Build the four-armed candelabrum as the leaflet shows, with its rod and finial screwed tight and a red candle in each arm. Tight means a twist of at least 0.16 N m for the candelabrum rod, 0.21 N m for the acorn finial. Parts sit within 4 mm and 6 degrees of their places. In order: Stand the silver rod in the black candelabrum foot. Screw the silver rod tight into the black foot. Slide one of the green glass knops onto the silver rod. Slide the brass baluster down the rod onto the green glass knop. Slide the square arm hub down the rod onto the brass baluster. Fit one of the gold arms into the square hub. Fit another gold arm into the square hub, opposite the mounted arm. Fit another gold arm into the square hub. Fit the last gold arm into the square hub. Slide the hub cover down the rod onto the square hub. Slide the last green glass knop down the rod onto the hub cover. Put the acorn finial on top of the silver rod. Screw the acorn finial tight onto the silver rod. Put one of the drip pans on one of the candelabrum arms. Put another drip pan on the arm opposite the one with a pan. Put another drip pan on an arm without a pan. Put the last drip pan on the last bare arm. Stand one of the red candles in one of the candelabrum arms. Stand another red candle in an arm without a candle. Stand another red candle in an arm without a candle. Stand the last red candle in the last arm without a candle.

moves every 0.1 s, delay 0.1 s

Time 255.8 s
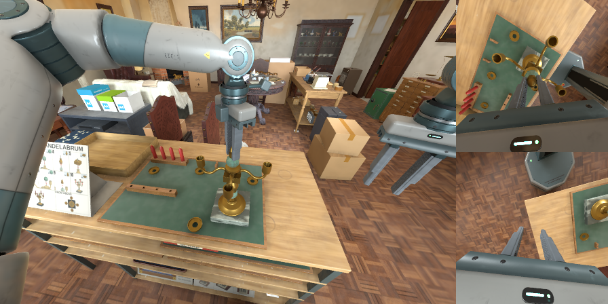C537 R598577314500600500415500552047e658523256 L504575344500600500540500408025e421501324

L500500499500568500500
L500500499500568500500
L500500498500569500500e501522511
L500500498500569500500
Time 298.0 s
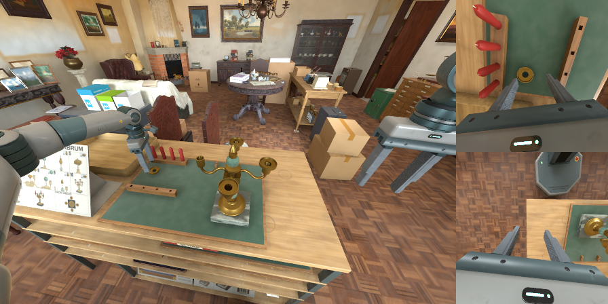C537 R596577314499600500404499528067e659527259 L400631394500600499516499401077e370553315

L497516510
hold
hold
hold
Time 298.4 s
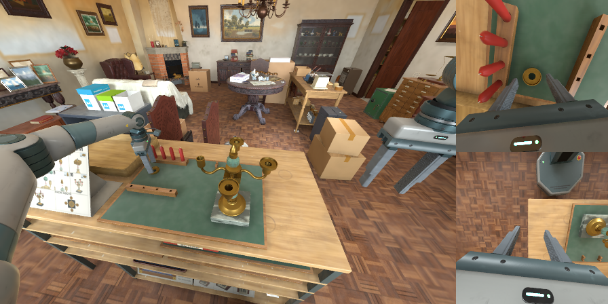C537 R598577314500600500404500528067e660528257 L399638399501600500523500403077e374557318

hold
hold
L500499500
R499499500 L500499500
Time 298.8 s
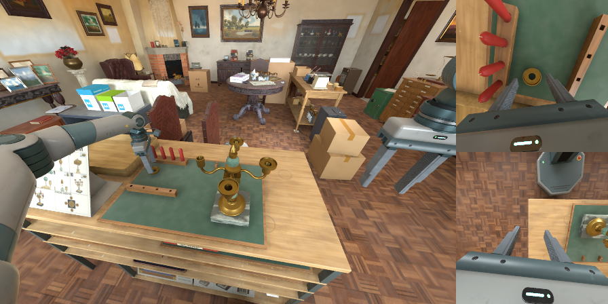C537 R598577314500600500404500528067e659528258 L399638399500600500523500403077e374557318

L500499500
R499499499
R499499499
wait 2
L500510498
L500520498
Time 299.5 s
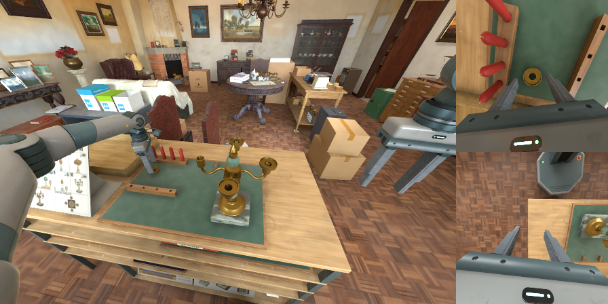C537 R598577314500600500404500528067e659527258 L399638399500600500523500403077e374557318

L500525498
L500521499
hold
L500505498
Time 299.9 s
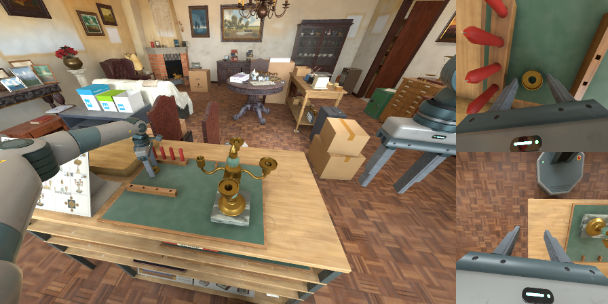C537 R598577314500600500404500528067e659527258 L399646399500600500523500403077e375560318

hold
L500500498500500500472
hold
hold
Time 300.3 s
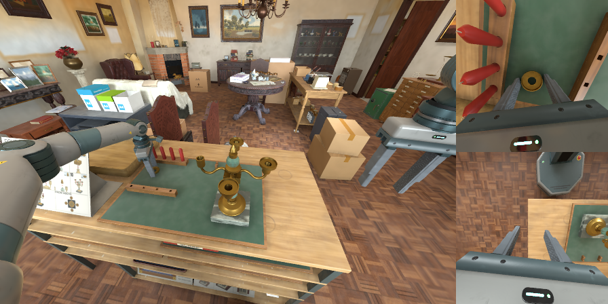C537 R598577314500600500404500528067e659527258 L399647399500600500523500403055e375561318

hold
hold
L499499499500500500492
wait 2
L500499499
L501497499
L503486497
L508473493500502500500
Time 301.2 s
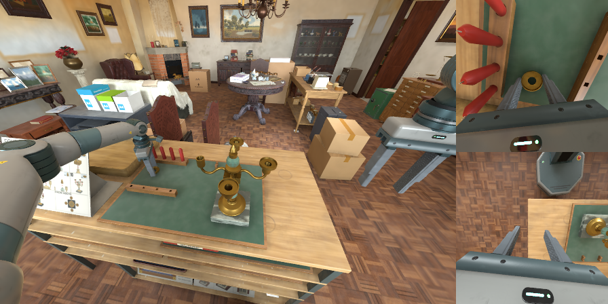C537 R598577314500600500404500528067e659527258 L399647399500600500523500403055e375561318

L518462485500505500500
L529458478500509500500
L536458472500511499500e491476492
L539458470500512499500
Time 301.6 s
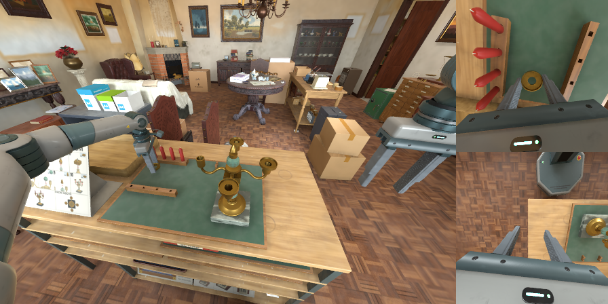C537 R598576314500600500404500528067e659527258 L406635394500600501517501401055e372556316

L540458469499512499500
L541458469499512499500
L540458469499512499500
L540457469499512499500
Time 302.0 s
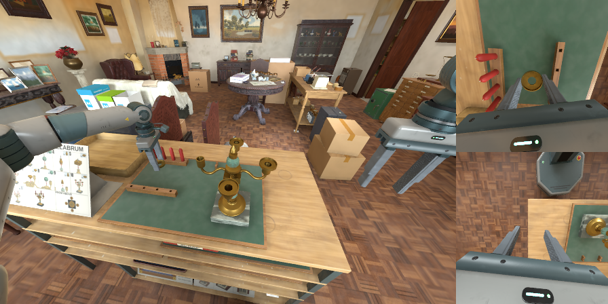C537 R598577314500600500404500528067e659528258 L419622385501600501503501400055e370549314

L540457469500512499500
L540457469500512499500
L540458469500512499500
L540458469499512499500e513477506
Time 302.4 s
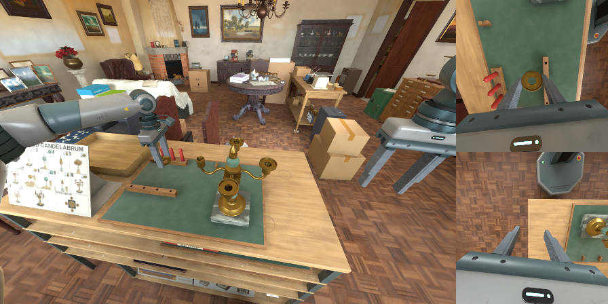C537 R598577314500600500404500528067e659528258 L432608375502600502489502401055e370542314

L541458469499512499500e515476507
L541457469499513499500e516476507
L540457469500512499500e519475508
L540458469500512499500
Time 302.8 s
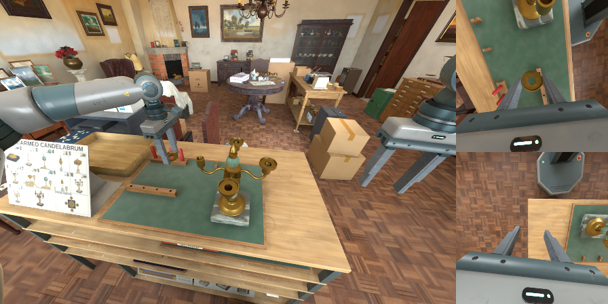C537 R598577314500600500404500528067e659527258 L445594365503600501475501403055e373534315

L542457468500513500500
L545456467500514499500
L545461468499514499500
L544469472499513499500
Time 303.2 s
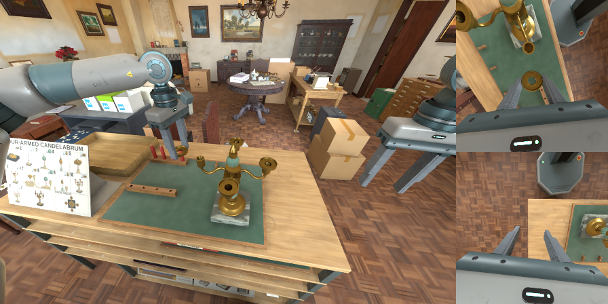C537 R598577314500600500404500528067e659527258 L460580355503600501461502408055e380525317

L542483479499511499500
L538497486500510500500e528493514
L527509492500507499500e521500512
L516515496
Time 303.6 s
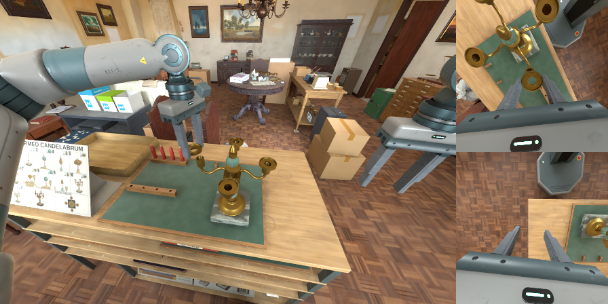C537 R598577314500600500404500528067e659527258 L473575349503600500450501414055e390520322

L506513498
hold
hold
hold
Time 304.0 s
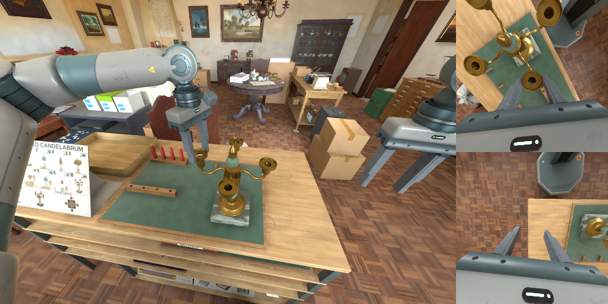C537 R597577314500600500404500528067e659527258 L476579348504600500448502415055e392522324

hold
L499502498
L499505497500500501500
L499509497
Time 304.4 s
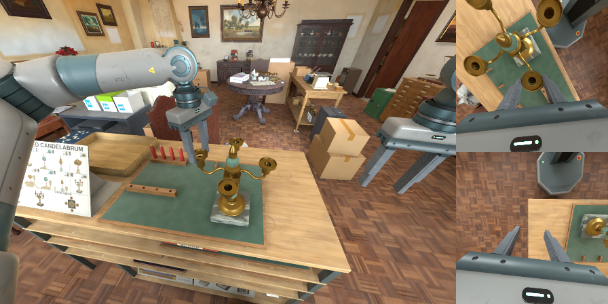C537 R598577314500600500404500528067e659528258 L476579348504600500448502415055e392522324

L499509498
L499507499
hold
hold
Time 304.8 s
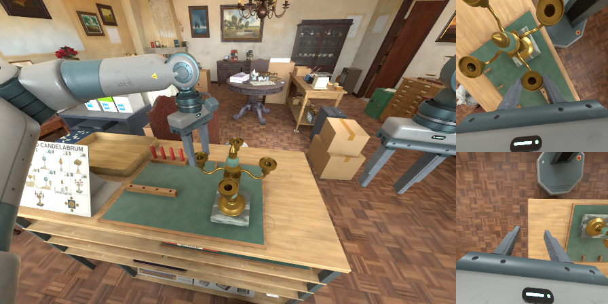C537 R598577314500600500404500528067e659528258 L476582348503600500448501415055e393523324

L499501499500500500514
L499501499500500500511
L499500499
hold
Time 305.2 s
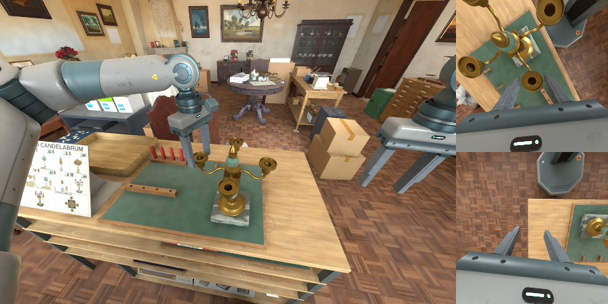C537 R598577314500600500404500528067e659528258 L476583348503600500448501415066e393523324

hold
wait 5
L498499498
hold
hold
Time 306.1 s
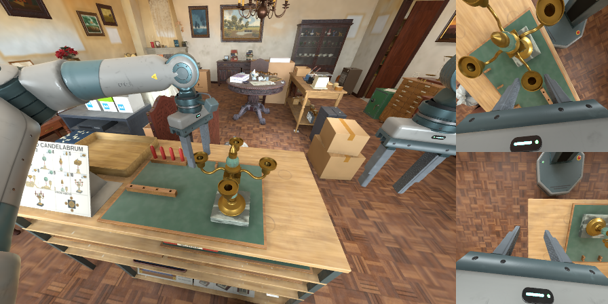C537 R598577314500600500404500528067e659528258 L476583348503600500448501415066e393523324

hold
L499491499
L497482501
L491477511500495500500
L484479524500490500500
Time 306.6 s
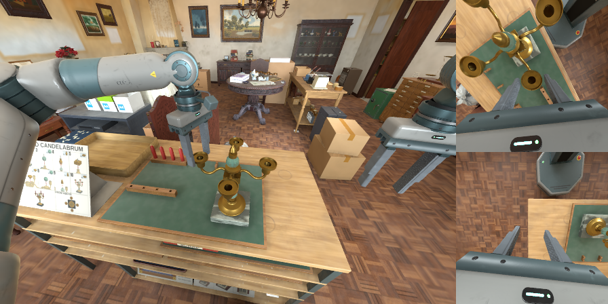C537 R598577314500600500404500528067e659527258 L476580348503600500448501415066e393522324

L476487537500484500500
L471497545500481500500e496502498
L468508550500479501500
L466517552500478501476
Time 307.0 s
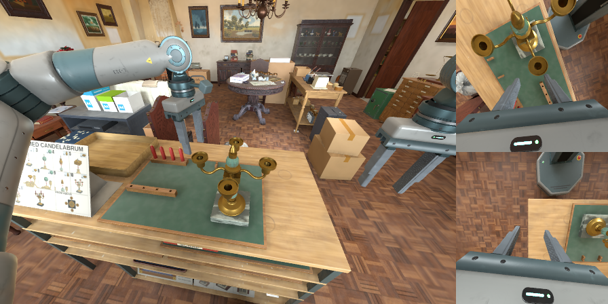C537 R598577314500600500404500528067e659527258 L470575358503600500461501408066e391521323

L466525552500477501500
L466531552501477501500
L467535551501477501500
L468536550501477501500
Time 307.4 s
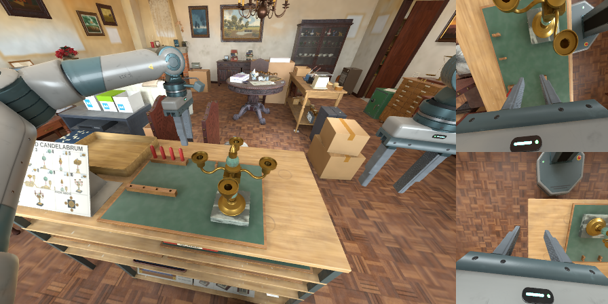C537 R598576314500600500404500528067e659527258 L459582375503600499486499401042e390525324

L469536549501478501500
L470536549501478501500
L469536549501478501500e518520514
L470536548501478501500e523520516
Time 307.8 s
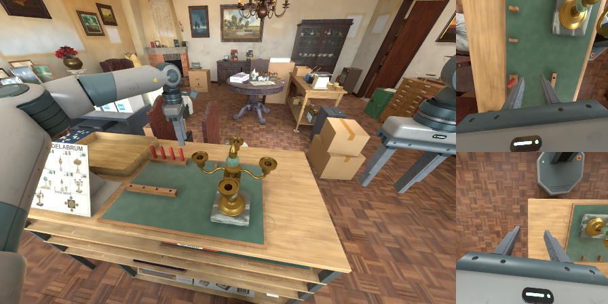C537 R598576314500600500404500528067e659527258 L449594392502600499511499401042e393533327

L469535549501478501500
L470536547501479501500
L475537540501482501500
L481536530501486501500
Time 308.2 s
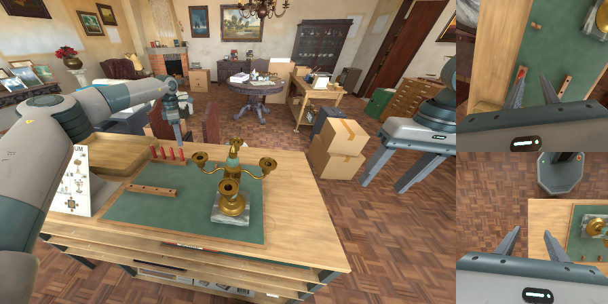C537 R598577314500600500404500528067e659527258 L439606408501600499536499407042e401540332

L489526518
L494514508502496501500
hold
hold
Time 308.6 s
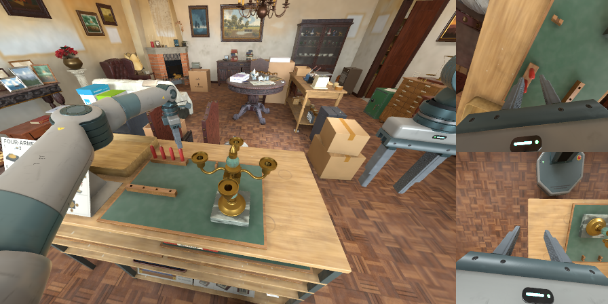C537 R598577314500600500404500528067e659527258 L434616416501600499547499412042e408546335

hold
hold
L501511499
L501522498
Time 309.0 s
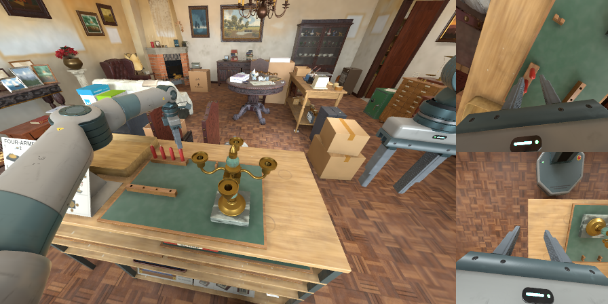C537 R598577314500600500404500528067e659527258 L434616417500600500547500412042e407546335

L501531498
L500531498
L500526499
L500521498
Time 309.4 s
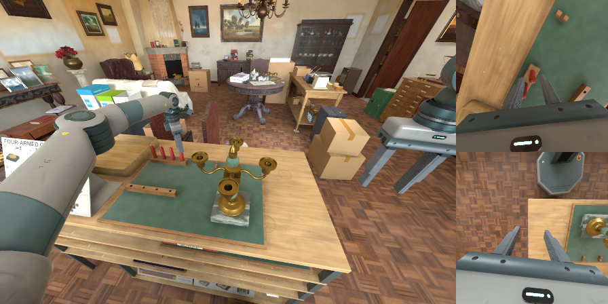C537 R598577314500600500404500528067e659527258 L435624417500600500547500412042e407550335

L499512498
L499506498
hold
L499500499500500500473
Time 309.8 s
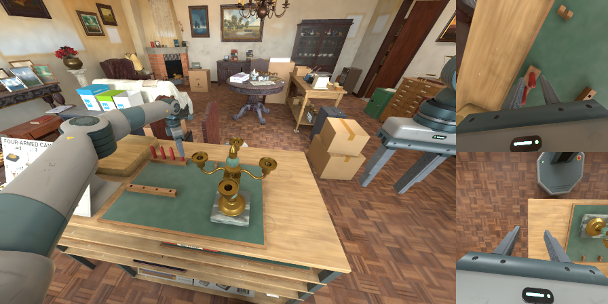C537 R598577314500600500404500528067e659527258 L435630416500600500547500412042e407553335

hold
hold
hold
hold
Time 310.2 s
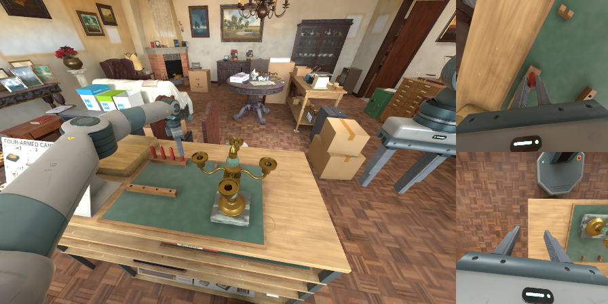C537 R598577314500600500404500528067e659527258 L435630417500600500547500412019e407554336

L499499498500500500495
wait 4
L500499498
hold
hold
hold
L499491498
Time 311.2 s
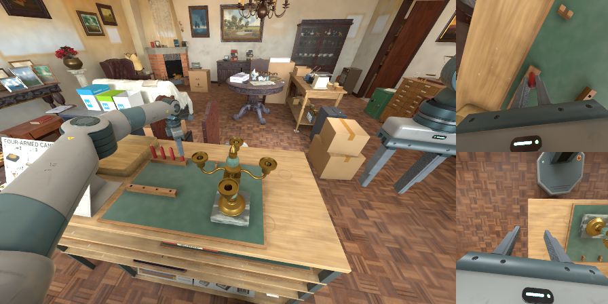C537 R598577314500600500404500528067e659527258 L435630416500600500547500412019e407554336

L499482498
L501474498
L504471496500501500500
L515465489500505500500
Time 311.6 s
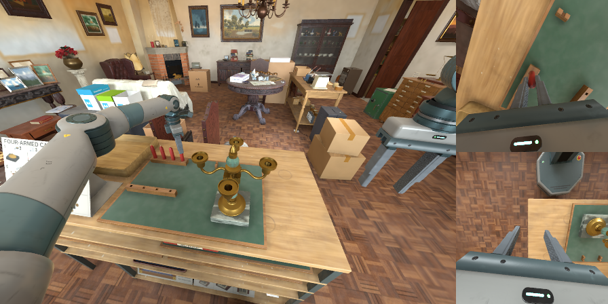C537 R598577314500600500404500528067e659527258 L435625416500600500547500412019e407551335

L526458482500509500500
L535453476499512499500
L539451474499513499500
L540450473499513499500
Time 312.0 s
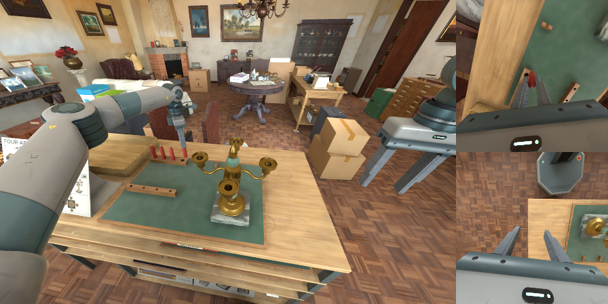C537 R598577314500600500404500528067e659527258 L442614412500600501540501408019e405544334

L541451473499513500500
L540451473499513500500e514472499
L540450474499514500500e518471499
L540450474499514499500e519471499
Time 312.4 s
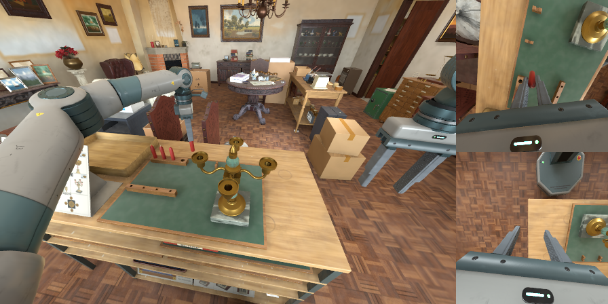C537 R598577314500600500404500528067e659527258 L457596403500600500524500403019e407535333

L540450473499514499500
L540451473499513499500
L539451473499513500500
L540450473499513500500
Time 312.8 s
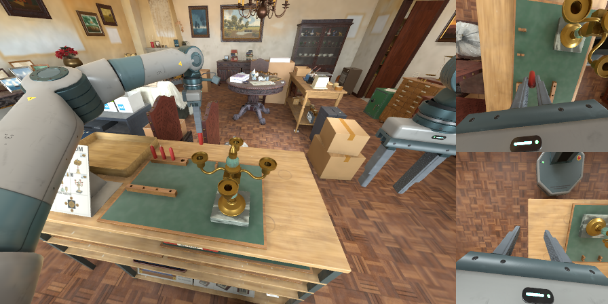C537 R598577314500600500404500528067e659527258 L471579394501600499509499400019e412525332

L541450472499514500500
L543453471499514500500
L545459470499514500500
L546469470499514500500
